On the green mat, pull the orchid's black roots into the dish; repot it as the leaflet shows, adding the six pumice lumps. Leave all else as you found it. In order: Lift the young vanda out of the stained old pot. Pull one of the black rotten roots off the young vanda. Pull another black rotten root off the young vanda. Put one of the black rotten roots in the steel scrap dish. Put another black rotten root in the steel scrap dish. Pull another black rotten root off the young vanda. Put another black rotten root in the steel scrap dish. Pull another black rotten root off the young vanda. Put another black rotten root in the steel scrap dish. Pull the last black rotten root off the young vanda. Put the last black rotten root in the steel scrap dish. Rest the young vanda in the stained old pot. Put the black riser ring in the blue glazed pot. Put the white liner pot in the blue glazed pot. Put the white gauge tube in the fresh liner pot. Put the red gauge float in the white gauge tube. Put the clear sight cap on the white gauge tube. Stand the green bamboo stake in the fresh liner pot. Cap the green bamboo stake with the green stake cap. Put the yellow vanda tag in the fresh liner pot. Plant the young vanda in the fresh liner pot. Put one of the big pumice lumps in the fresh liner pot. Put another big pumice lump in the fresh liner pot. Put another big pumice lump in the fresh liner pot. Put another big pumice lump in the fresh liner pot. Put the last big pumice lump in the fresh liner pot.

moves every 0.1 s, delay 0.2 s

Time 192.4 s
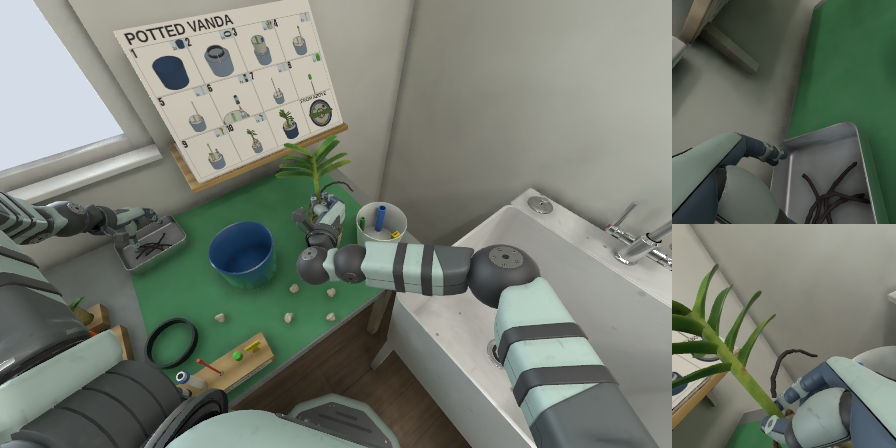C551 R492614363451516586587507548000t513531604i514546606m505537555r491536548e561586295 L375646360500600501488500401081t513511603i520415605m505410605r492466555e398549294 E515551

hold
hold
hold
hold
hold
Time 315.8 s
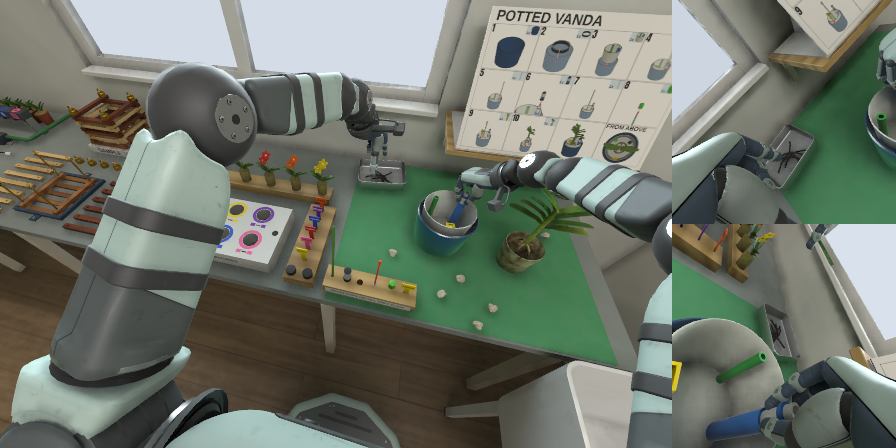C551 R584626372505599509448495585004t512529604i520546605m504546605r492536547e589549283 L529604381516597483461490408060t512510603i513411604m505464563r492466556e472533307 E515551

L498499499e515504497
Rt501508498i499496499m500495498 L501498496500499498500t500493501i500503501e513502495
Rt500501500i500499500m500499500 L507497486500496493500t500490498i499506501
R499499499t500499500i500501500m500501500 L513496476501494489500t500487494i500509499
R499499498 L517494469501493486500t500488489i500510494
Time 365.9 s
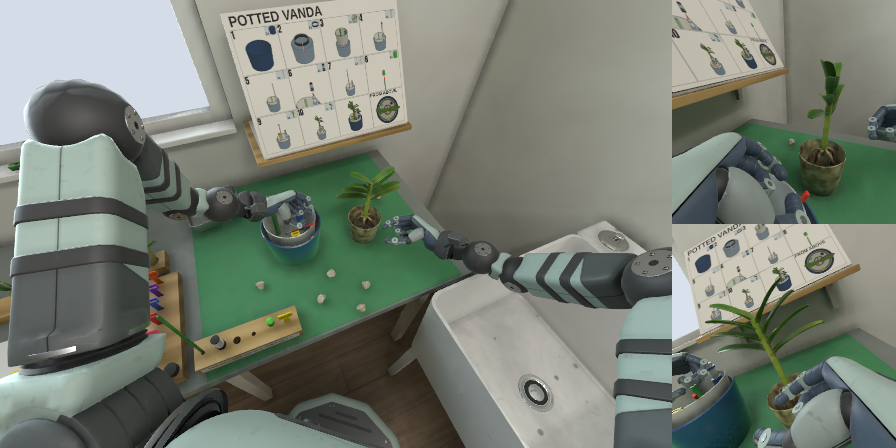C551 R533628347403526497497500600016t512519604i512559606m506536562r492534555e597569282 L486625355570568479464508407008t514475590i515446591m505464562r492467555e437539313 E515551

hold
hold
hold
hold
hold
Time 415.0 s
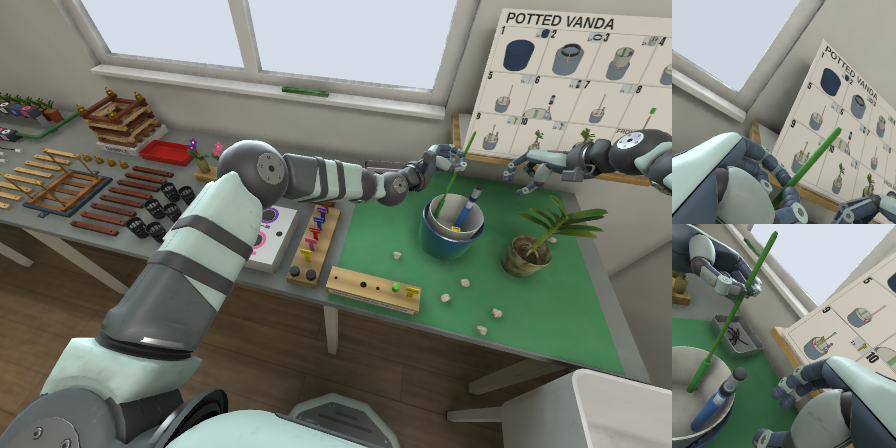C551 R603605363478597506478489597030t512518604i520561606m505561606r492534555e600541270 L574595373600504498498500400000t515470590i516456591m505463556r492465549e473559318 E515551

L499506501498500500500
L499514504497500500500
L499523504497500500500
L499529502
L499532500499500500500
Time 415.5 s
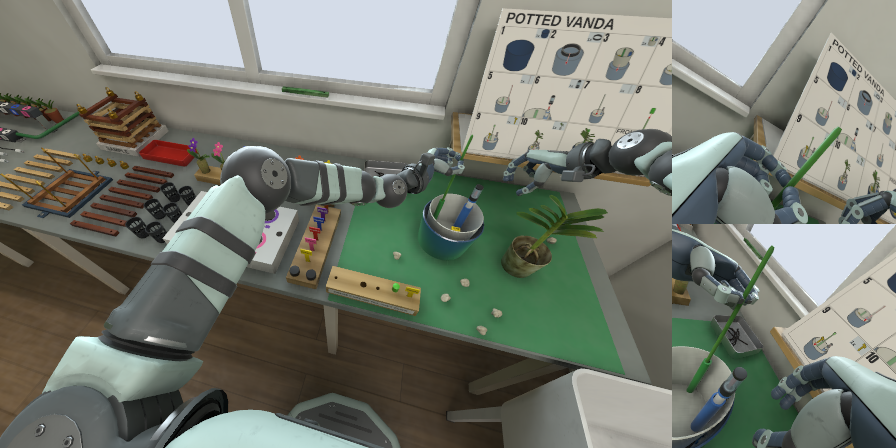C551 R603605363478597506478489597030t512518604i520561606m505561606r492534555e600541270 L574601375600504498498497400000t515470590i516456591m505463556r492465549e475564319 E515551

L499531499
L499525498
L499517499
L499508499
L498502498
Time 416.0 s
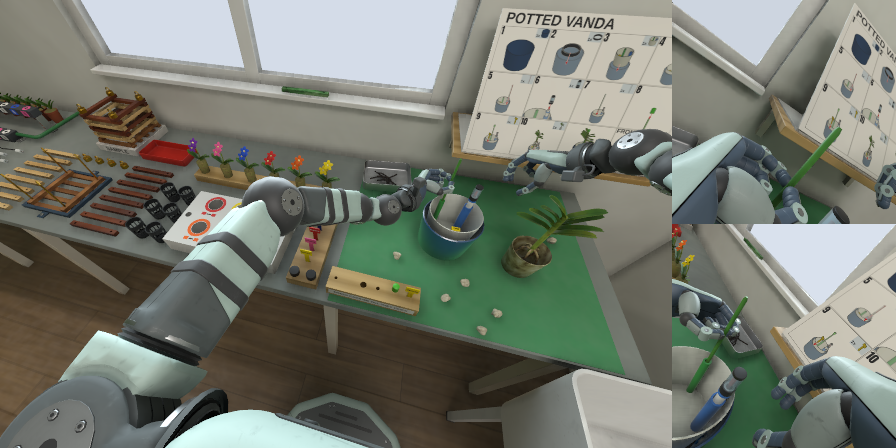C551 R603605363478597506478489597030t512518604i520561606m505561606r492534555e600541270 L574616375600504498498496400000t515470590i516456591m505463556r492465549e478576318 E515551

hold
hold
R485505491499503499500 Lt500498500i500502499
R470511482499506498500 L498499500t500499500i500501500
R461513475498508496500e488473488 Lt500501500i500499500
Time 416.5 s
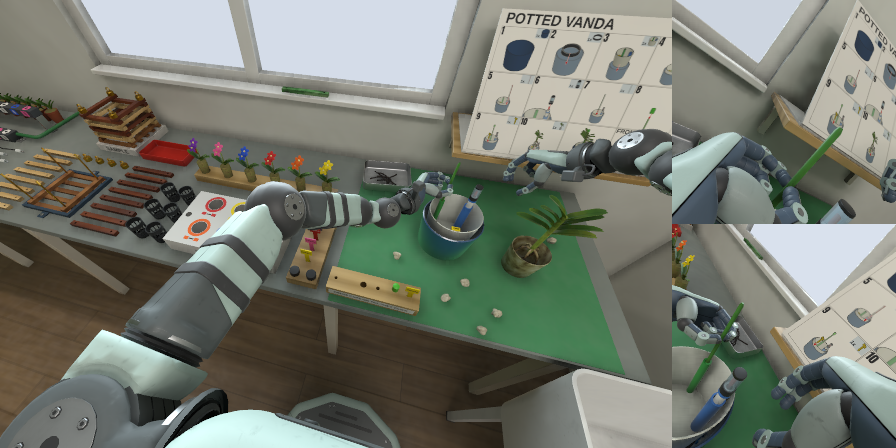C551 R600606362478597506480490597030t512518604i520561606m505561606r492534555e599539269 L574617375600504498499496400000t515470590i516456591m505463556r492465549e477577318 E515551

R457515472498509496500
R455517471498510496500 Lt500501499
R455518471497510495500 L497499499t500501500i500499500
R455518471497509495500 L486498499t500503500i500497500
R455518471498509496500 L474494499t500507500i499491500m500500502r500500502
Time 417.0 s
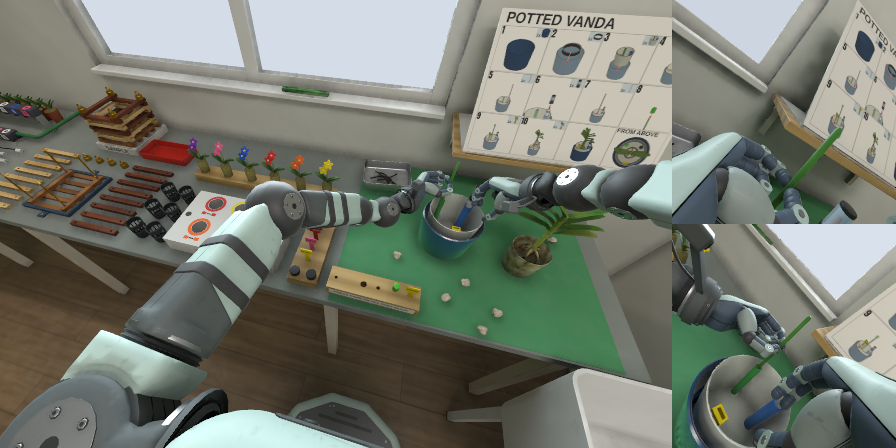C551 R578615348486599505497494600030t512518604i520561606m505561606r492534555e590524264 L574616375600504498498496400000t515472590i516454592m505463556r492465549e477577318 E515551

R455517471498510496500 L473487499t499509500i498489500m500500504r500501504
R455517472498510495500 L480483499t499506501m500500505r500501505
R456517472498510496500 L490488499t499502501m500500504
R457518473498510496500 Lm500500503r500500502
R459520474498509496500 L500499499t500499500r500500501
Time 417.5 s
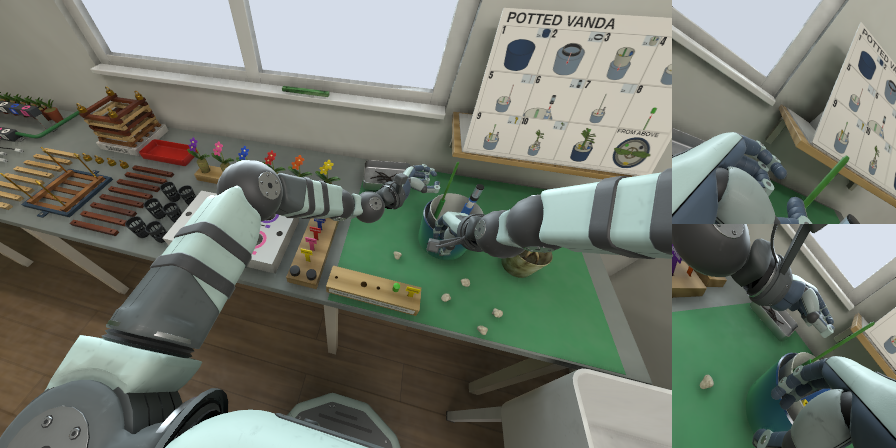C551 R554625333495600503515498599030t512518604i520561606m505561606r492534555e569518269 L564611375600504498499496400014t514480591i514443592m505463560r492466554e470568321 E515551

R461523476498508497500 Lr500500501
R473526484499506498500e472522521 Lm500500501
R487527492e498527525
R497518497500501500500e505519517 L501500499
R501506499500501500500e503508506
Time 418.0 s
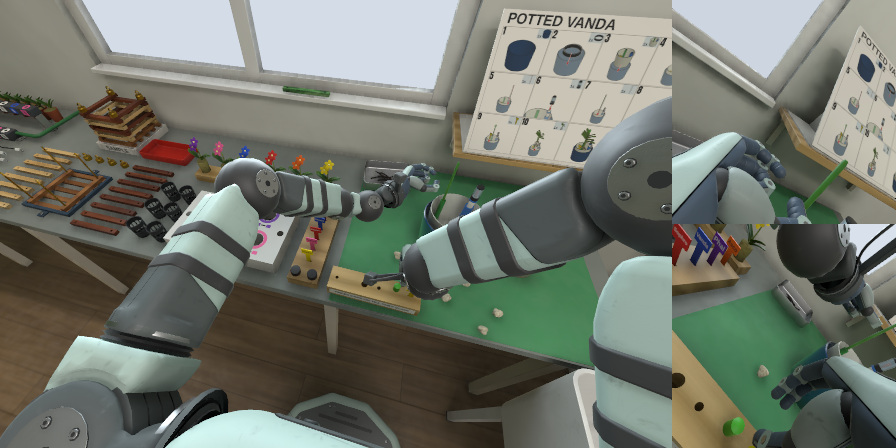C551 R538638323500600500526500596030t512518604i520561606m505561606r492534555e550527280 L564611375600504498498496400013t514479591i514442592m505464562r492466555e470568321 E515551

hold
hold
R499499498
hold
L501500500
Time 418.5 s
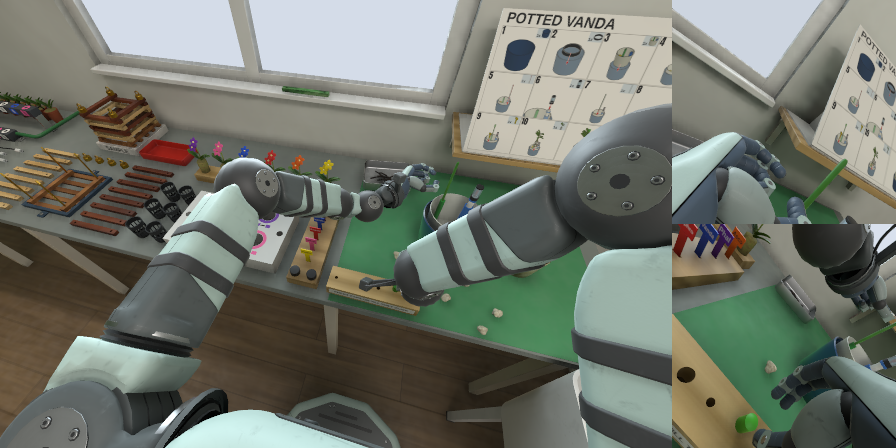C551 R537640322500600500527500596030t512518604i520561606m505561606r492534555e550528281 L564611375600504498498496400013t514479591i514442592m505463562r492466555e470568321 E515551

L502501499
hold
hold
hold
R500509498
R499519497e504519514
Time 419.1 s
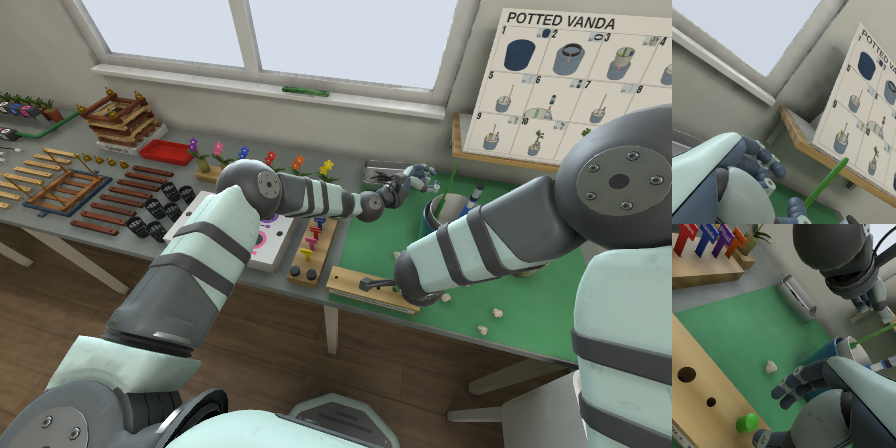C551 R537640322500600500527500596030t512518604i520561606m505561606r492534555e550528281 L564612375600504498498496400013t514479591i514442592m505464562r492466555e470569321 E515551

R499521498e509523516
R500517499e507519512
R500509498
hold
hold
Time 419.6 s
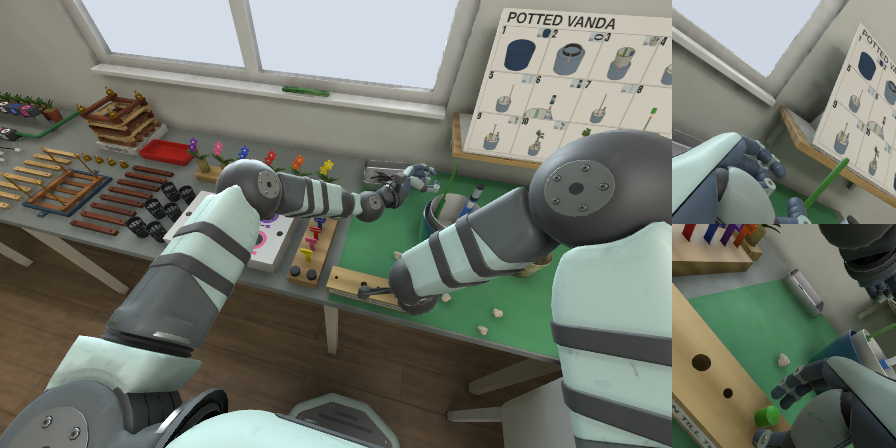C551 R537649321500600500527500596030t512518604i520561606m505561606r492534555e551537286 L564612375600504498498496400013t514479591i514442592m505463562r492466555e470568320 E515551

hold
hold
hold
R501500500 L500499499
hold
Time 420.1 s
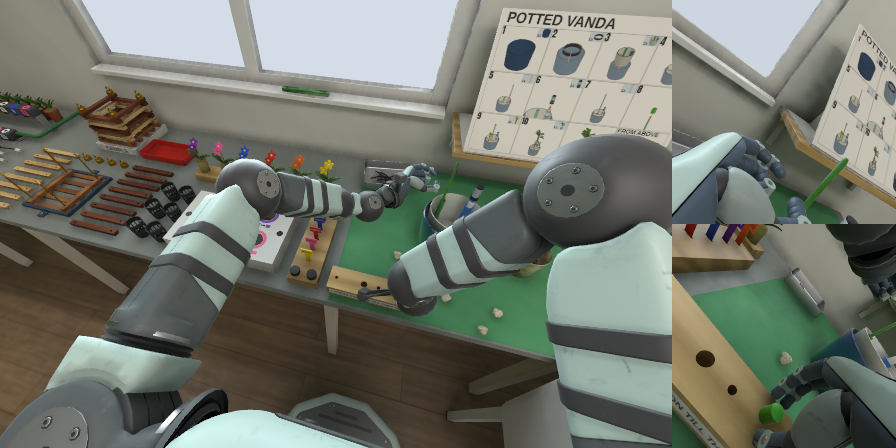C551 R537649321500600500527500596030t512518604i520561606m505561606r492534555e551537286 L564611375600504498498496400013t514479591i514442592m505463562r492466555e470568321 E515551

hold
R500499499
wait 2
Rt500503500i500496499m501496499
Rt500505500i500494499m501494499
R499499499i500495500
Rt500504500i500496500m500495500
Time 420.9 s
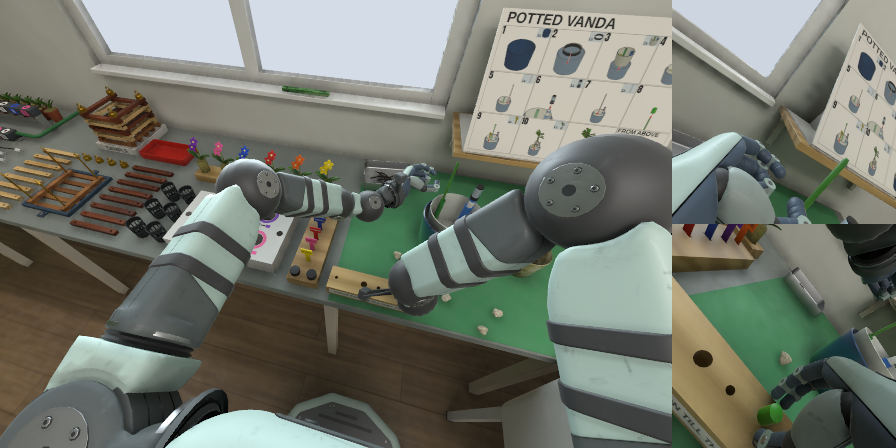C551 R537649322500600500527500596027t512519604i520559605m505559605r492534555e552537286 L564611375600504498498496400013t514479591i514442592m505463562r492466555e470568321 E515551

Rt500504500i500497500m500496500
Ri500495500m500496500
Rt500504500m500495500
Rt500504500i500496500m500496500
Rt500504500i500495500m500495500
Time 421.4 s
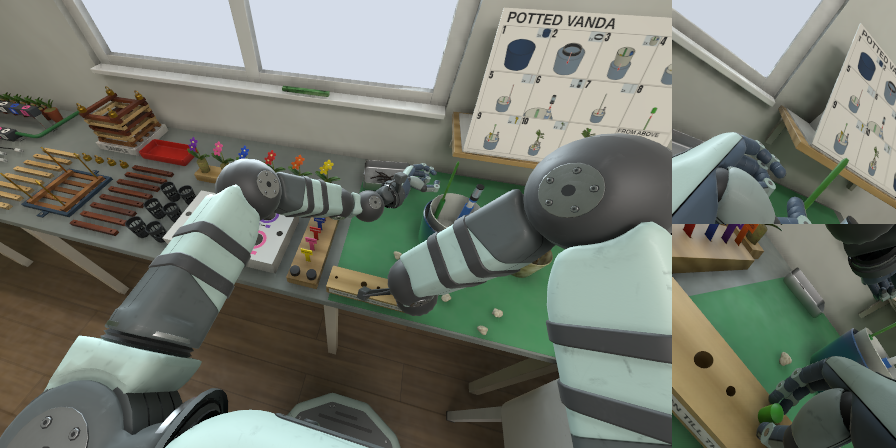C551 R537649322500600500527500596014t512525604i520552605m506552605r492534555e552537286 L564611375600504498498496400013t514479591i514442592m505463562r492466555e470568321 E515551

Rt500499500i501500500m500495500
Rt501504499i500498499m499499499
Rt501513496i499495498m499497498r500500498
Rt502518494i498493497m499496497
Rt501512496i499494498r500500497
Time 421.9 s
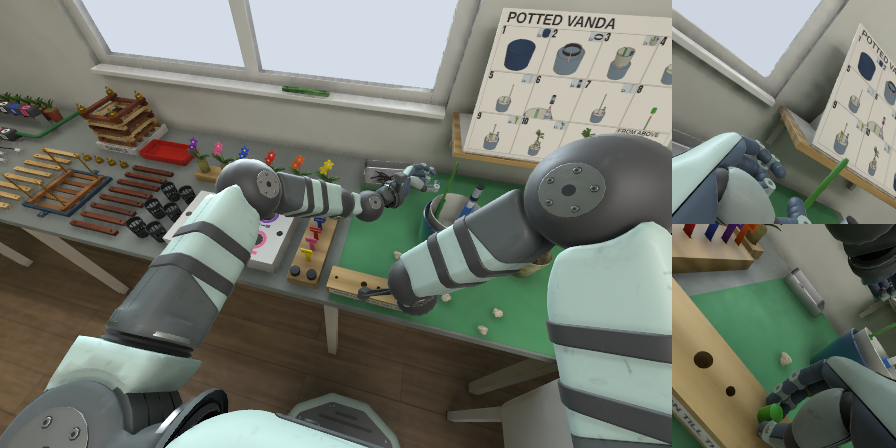C551 R537648322500600500527500596010t512526605i520550605m505547605r492534555e552537286 L564611375600504498498496400013t514479591i514442592m505463562r492466555e470568321 E515551

R500496498t502510497i498492498
R500488498t503511496i498489496m500496498r500500498
R500483499r500500498
R500483499499499500500t503513496i498489496r500500498
R499487499r500500498
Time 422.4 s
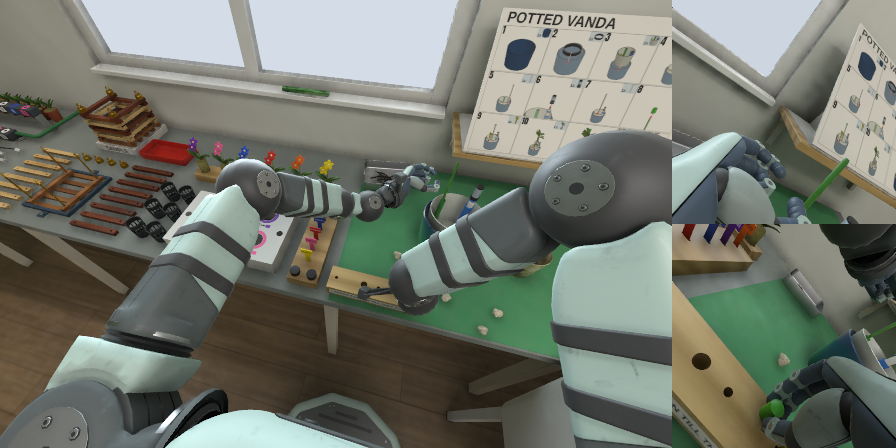C551 R537645322500600500527500596005t512530604i520551606m505546603r492534552e552533284 L564611375600504498498496400013t514479591i514442592m505463562r492466555e470568321 E515551

Rt503514495r500500498
Ri498489496m500496499r500500498
Rt503515495r500501498
Ri498488496
R503493503t503515494m500496498 L492497500
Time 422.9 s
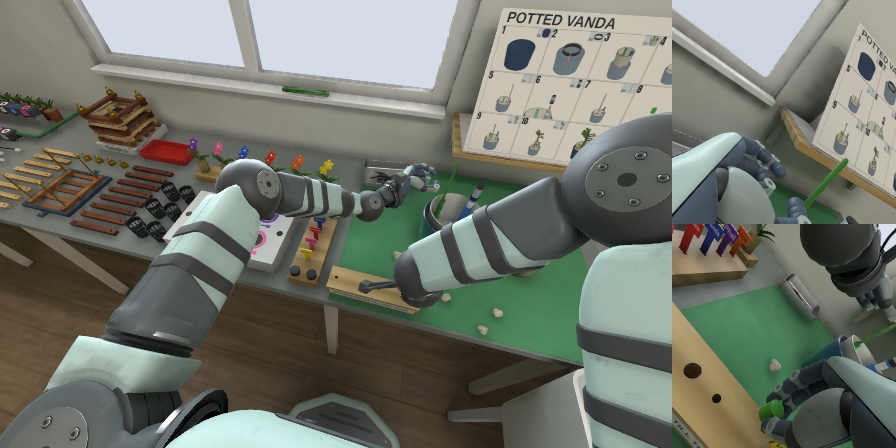C551 R537641322500600499526501596005t512530604i520551605m505545604r492534549e554530282 L564611375600504498498496400013t514479591i514442592m505463562r492466555e470568321 E515551

R508482510t503516494r500501499 L477493504
R514473519t504517494i496486495m500494498 L468491507
R518468527m500494497 L467491507
R521467531500501500500t504517493i496485494r499501499 L476493505
R522467532t503518493 L489496501
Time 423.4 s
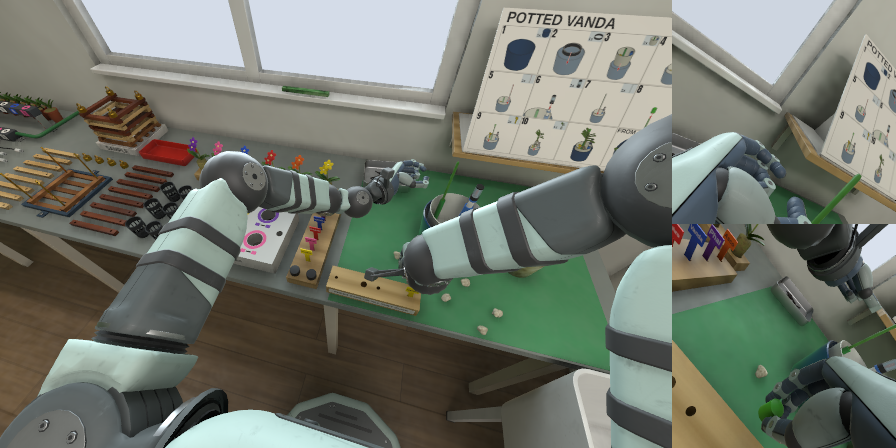C551 R542633328500600500526500596004t512531604i521551606m505544604r492535547e561524277 L554609378600504498499496400013t514479591i514442592m505463562r492466555e461564322 E515551

R523467532m499496498
R523466532t501513495i498487495m499499499
R523466532m499499500
R522467532 L500499499
R521467533t502514495
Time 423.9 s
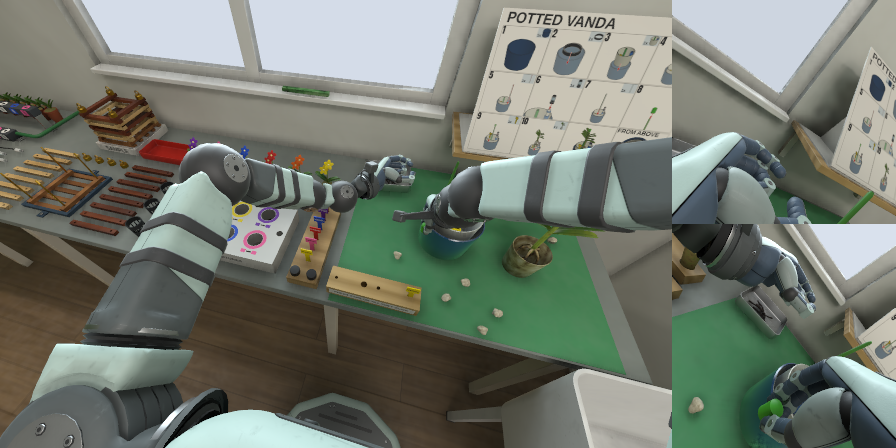C551 R554615347500600500527500596004t513530604i519551606m505543603r491536546e568521272 L550608379600504498498496400013t514479591i514442592m505463562r492466555e459563322 E515551

R521467533500500501500
R522467532
R522467532t503515495i498486495m500498499
R519474528
R514487521t503516494
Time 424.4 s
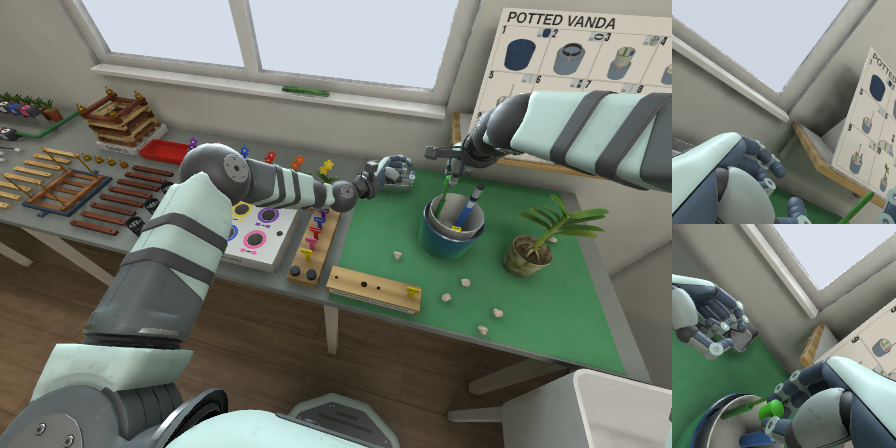C551 R567597366500600499527501596004t512530604i519551606m504544604r491536546e569524275 L550608379600504498498496400013t514479591i514442592m505463562r492466555e459563322 E515551

R509496513m500497498
R504499505
Ri498485494
Rt503517493
Ri497485494
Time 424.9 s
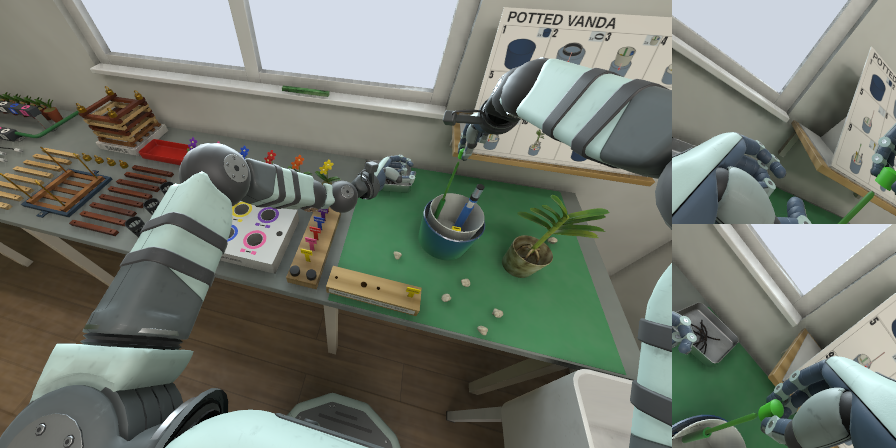C551 R572592374500600499527501596004t512530604i520551606m504544604r491536546e568528279 L550608379600504498498496400013t514479591i514442592m505463562r492466555e459563322 E515551

Rt504517493
R499500499501501500500i495485494m500497499
R499502498505500500500t505517493i496484493
R499504497508500501500
R499505496508500501500
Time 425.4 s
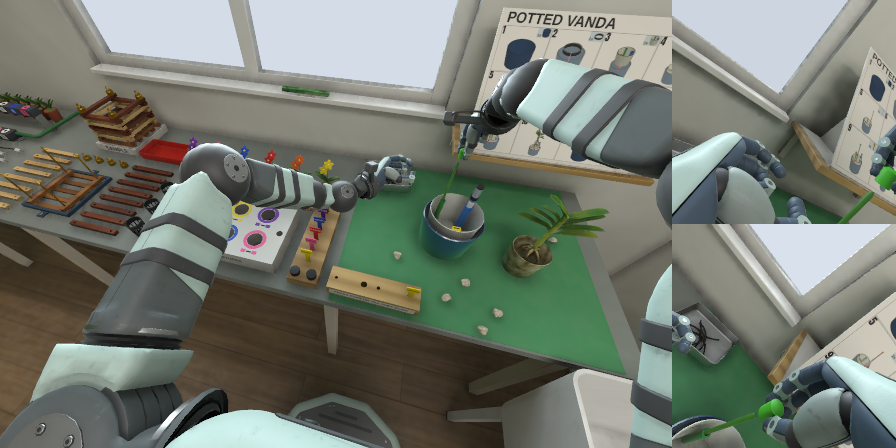C551 R572592374500600501527499596003t511531604i520551606m504543603r491536546e569527278 L550608379600504498498496400013t514479591i514442592m505463562r492466555e459563322 E515551

R499505497506500501500
R500506498
R500507499501500500500
R500505499
hold
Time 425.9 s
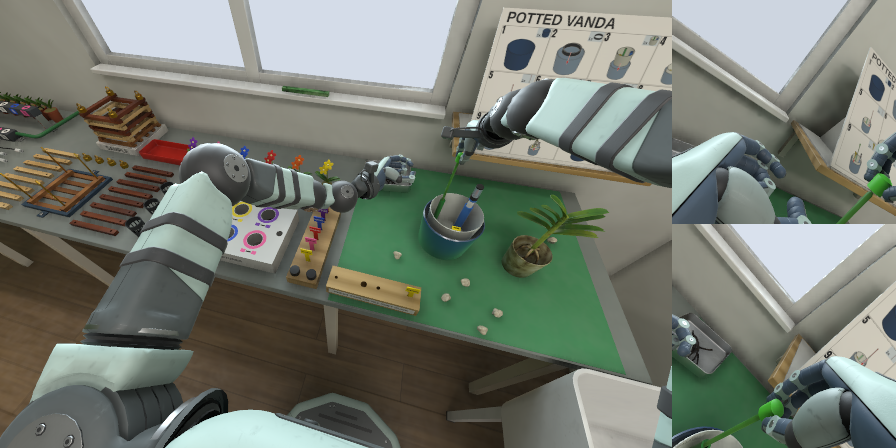C551 R572595374498599511527490596003t512531604i520551606m504543604r491536546e572527276 L550607379600504498498496400013t514479591i514442592m505463562r492466555e459563322 E515551

hold
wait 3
R499499498
hold
hold
hold
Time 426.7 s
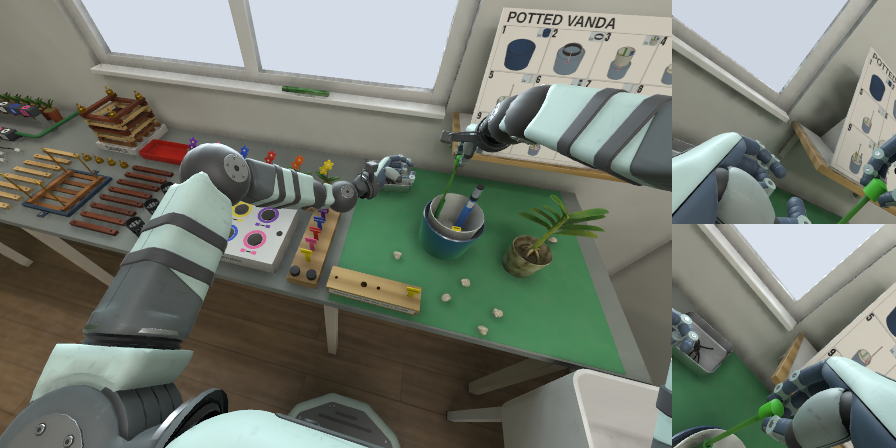C551 R572596374499599512527489596003t512531604i520551606m504543604r491536546e572527276 L550608379600504498498496400013t514479591i514442592m505463562r492466555e459563322 E515551

R500501498t502509497i499491497m500499500
R500503498t500499500i500499500m500499500
Ri500501500m500501500
hold
Rt500500499i499501500m500502500
Rt500499500i499501500m500502500
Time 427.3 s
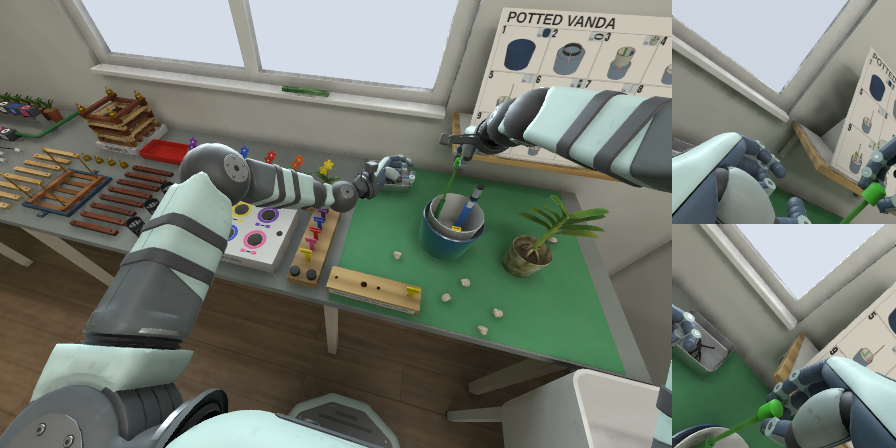C551 R572597373499599512527489596006t512529604i520552606m504543604r491536546e572527276 L550608379600504498498496400013t514479591i514442592m505463562r492466555e459563322 E515551

Rt500495500i499504499m500507500
R500497499t501491501i500508499m500515501r500499504
R499488498t501490500i500509499m500516501
R499480495498500499500t501493500i500505500m501511501r501499504
R499485490495500497500i500501500m501504501r501499505
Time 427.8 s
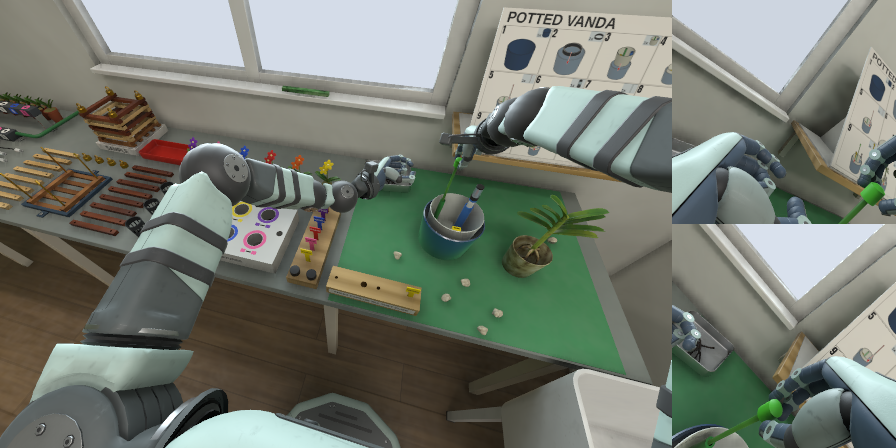C551 R572596373499599512527489596020t512523604i520558605m504553604r491536548e572526276 L550608379600504498498496400013t514479591i514442592m505463562r492466555e459563322 E515551

R499496487493500496500
R500500491495500497500r500499504
hold
R500500499
hold
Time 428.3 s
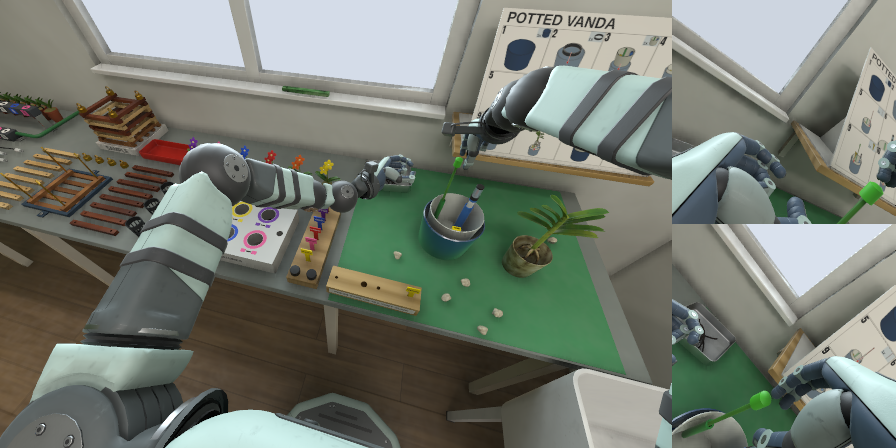C551 R572592370503600504527496596030t512518604i520561605m505560605r492534554e569523275 L550607379600504498498496400013t514479591i514442592m505463562r492466555e459563322 E515551

hold
hold
R499501498
R499503498
R499504498
R500505497
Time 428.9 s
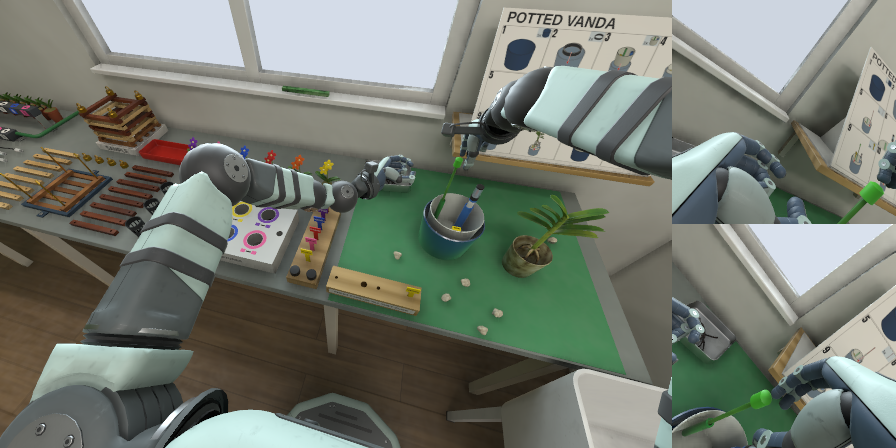C551 R572592369503600504527496596030t512518604i520561605m505560605r492534555e569524275 L550607379600504498498496400013t514479591i514442592m505463562r492466555e459563322 E515551

R500507497
R500509497
hold
R500509498
hold
